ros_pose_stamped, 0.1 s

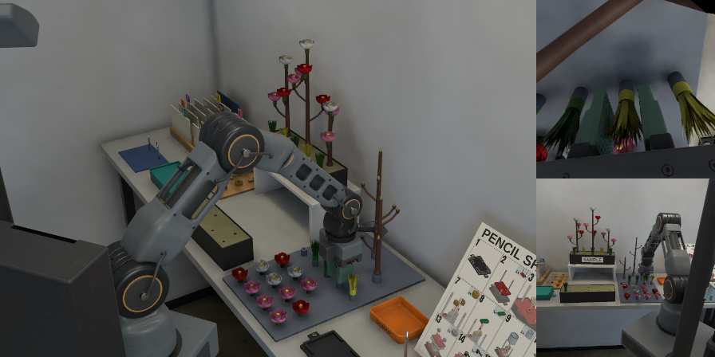R 465 -272 851, 0 0 -100, -59 -81 0, 26. Camera -777 -683 1816, 79 37 -48, 41 -91 -3
pose: {position: {x: 0.4653, y: -0.2720, z: 0.8506}, orientation: {x: 0.950, y: -0.312, z: 0.000, w: 0.001}}
gripper: {position: 0.0262}

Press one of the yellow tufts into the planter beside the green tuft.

pose: {position: {x: 0.4653, y: -0.2720, z: 0.8596}, orientation: {x: 0.950, y: -0.312, z: 0.000, w: 0.001}}
gripper: {position: 0.0002}
